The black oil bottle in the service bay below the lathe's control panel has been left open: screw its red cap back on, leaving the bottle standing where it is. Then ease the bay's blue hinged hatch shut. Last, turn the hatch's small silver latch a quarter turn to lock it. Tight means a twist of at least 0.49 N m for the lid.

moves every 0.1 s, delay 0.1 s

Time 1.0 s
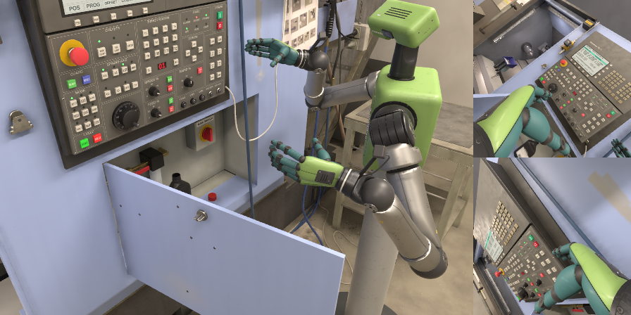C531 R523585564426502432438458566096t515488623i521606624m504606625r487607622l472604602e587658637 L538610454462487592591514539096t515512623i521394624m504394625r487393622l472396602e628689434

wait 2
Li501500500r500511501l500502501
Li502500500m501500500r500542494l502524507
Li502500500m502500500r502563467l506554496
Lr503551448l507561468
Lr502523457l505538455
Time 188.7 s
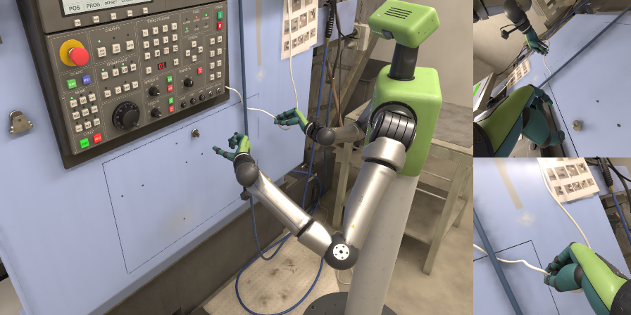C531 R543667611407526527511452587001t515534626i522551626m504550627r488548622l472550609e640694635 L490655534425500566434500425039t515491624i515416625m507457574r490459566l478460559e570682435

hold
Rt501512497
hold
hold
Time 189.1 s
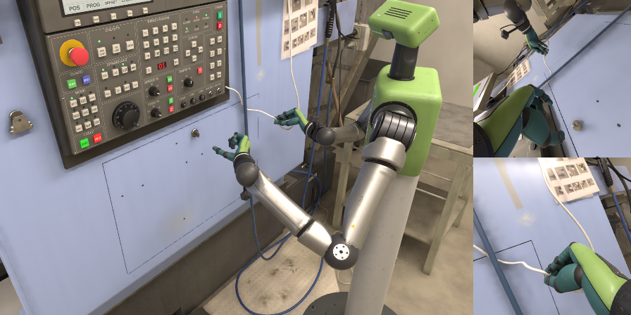C531 R543667611407526527511452587000t514534626i521550625m504549626r488547622l472549609e640694635 L490655534425500566434500425039t515491624i515416625m507457574r490459566l478460559e570682435

hold
R495506499503499499500
R490512498507499497500
R486516498510498497500
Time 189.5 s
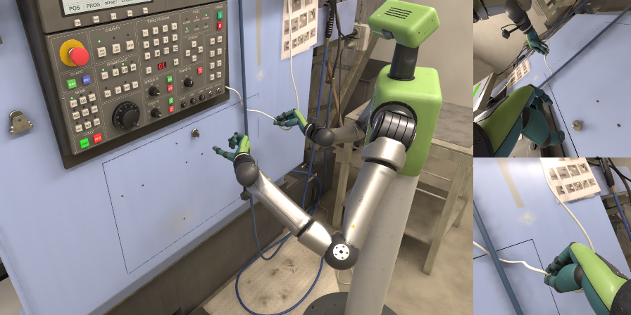C531 R541670610407526527510447584000t514534626i521550625m504549626r488547622l472549609e640693635 L490655534425500566434500425039t515491624i515416625m507457574r490459566l478460559e570682435

R486517497510498497500
R486518498511498497500
R485517497511498497500
R484517498511497496500e492496504
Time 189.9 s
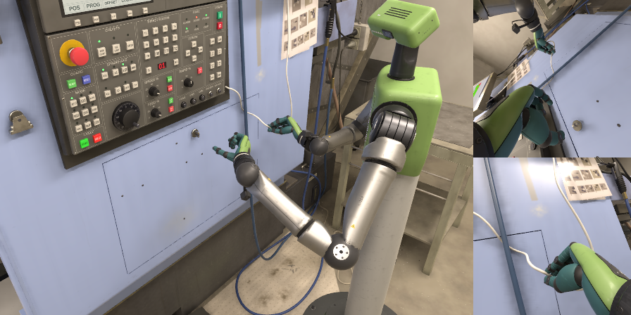C531 R535677609408525529505434575000t514534626i521549625m504549626r488547622l472549609e638693636 L490655534425500566434500425039t515491624i515416625m507457574r490459566l478460559e570682435

R484516499511497496500e491495505
R483516500511498496500e491496504
R483514500511498496500
R481514502512498496500
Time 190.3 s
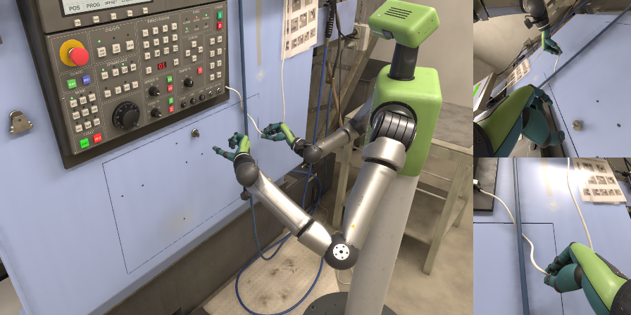C531 R527684609408526530499422563000t514534626i521549625m504549626r488547622l472549609e634691637 L490655534425500566434500425039t515491624i515416625m507457574r490459566l478460559e570682435

R481513503512498496500
R482512502511498496500
R486510502509498496500
R491506501506498498500
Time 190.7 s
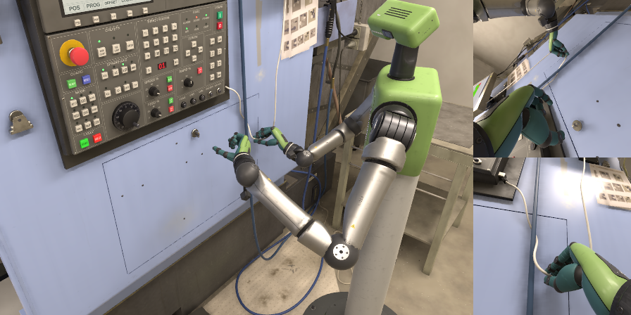C531 R520689610409526532493413549000t514534626i521549625m504549626r488547622l472549609e630690638 L490655534425500566434500425039t515491624i515416625m507457574r490459566l478460559e570682435

hold
R500501500
hold
hold
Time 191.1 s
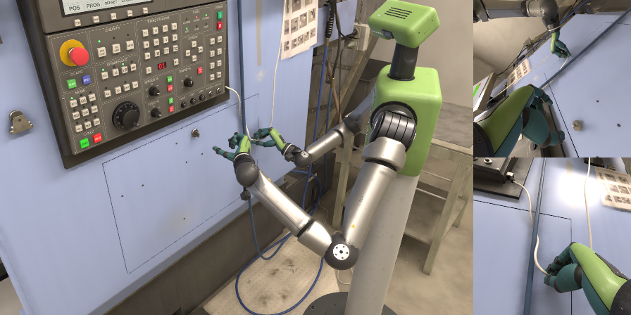C531 R519689610408526531492412547000t515534626i521549625m504549626r488547622l472549609e630689638 L490655534425500566434500425039t515491624i515416625m507457574r490459566l478460559e570682435

hold
hold
hold
hold
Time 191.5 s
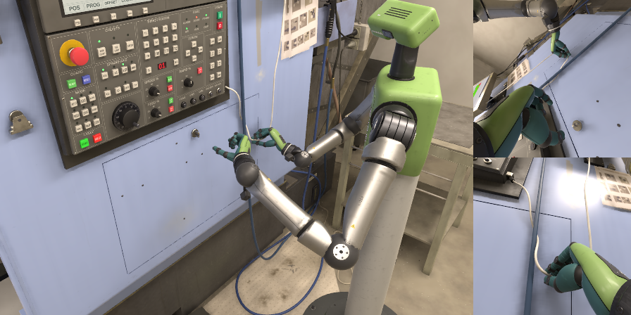C531 R519689610409526531492412547000t515534626i521549625m504549626r488547622l472549609e630690638 L490655534425500566434500425039t515491624i515416625m507457574r490459566l478460559e570682435

Rt501510497i500497499m500499499r500502500l500502500
Rt501501498i500507501m500509500r499511501l498509501
Rt500491499i500515501m500517500r499521500l499520501
Rt500488499i500520501m500521500r500522500l500521500
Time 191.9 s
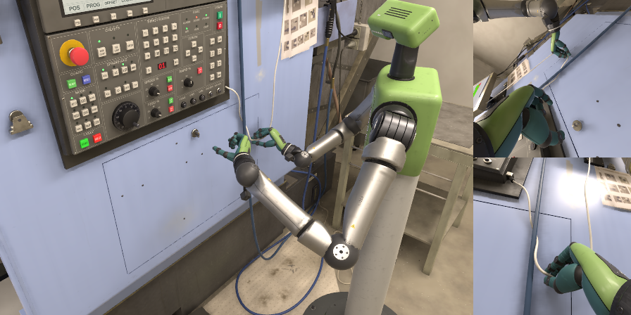C531 R519689610409526531492412547008t515533625i521554627m504557626r487558623l471559610e630690638 L490655534425500566434500425039t515491624i515416625m507457574r490459566l478460559e570682435

Rt500488500i500519500r501514499
Rt500494500i500515498r501507499l501507499
Ri500507498l501503499
Ri500501499r500501500
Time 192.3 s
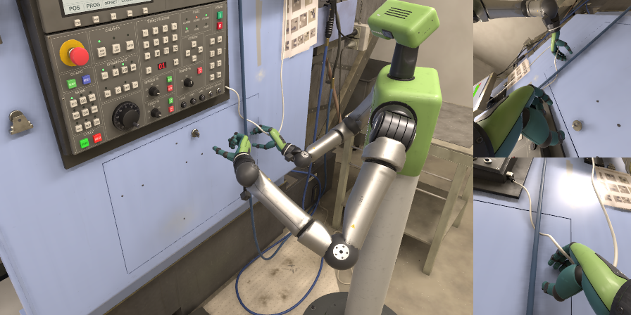C531 R519689610409526531492412547037t515521625i521575625m504572626r488573621l472574609e630690638 L490655534425500566434500425039t515491624i515416625m507457574r490459566l478460559e570682435

Ri500498501
Ri500498501
hold
hold
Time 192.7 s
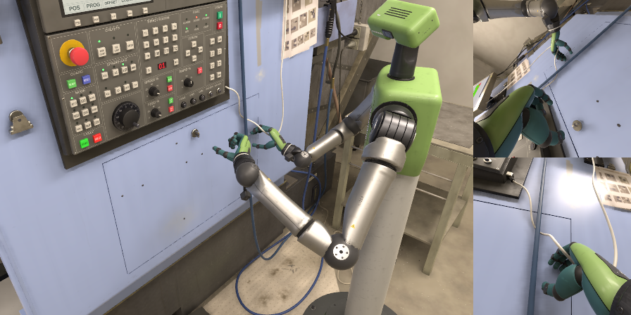C531 R519689610409526531492412547036t515521625i521573626m504572626r488573622l473575609e630690638 L490655534425500566434500425039t515491624i515416625m507457574r490459566l478460559e570682435

R506498497
R513497493
R517496490
R517495490e507501502
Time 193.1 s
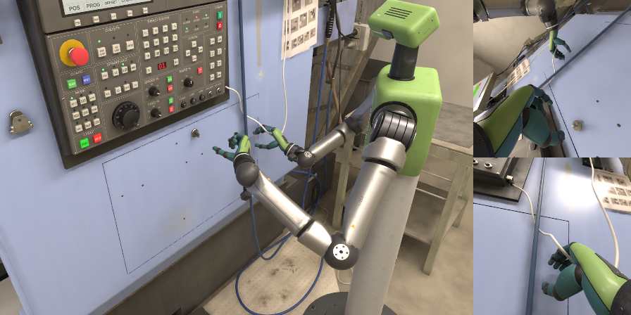C531 R524688608409526531492412548036t515521625i521573626m504572626r488573622l473575609e633690638 L490655534425499566434500425039t515491624i515416625m507457574r490459566l478460559e570682435

R518495490i500499499e507500502
R519495490
R518495490
R514496492
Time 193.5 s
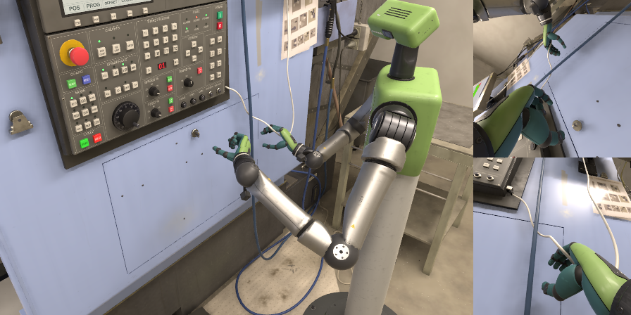C531 R532686603409526531491412548036t515521625i521572625m504572626r488573622l473575609e636691639 L490655534425499566434500425039t515491624i515416625m507457574r490459566l478460559e570682435

R508498495
hold
hold
R500500500
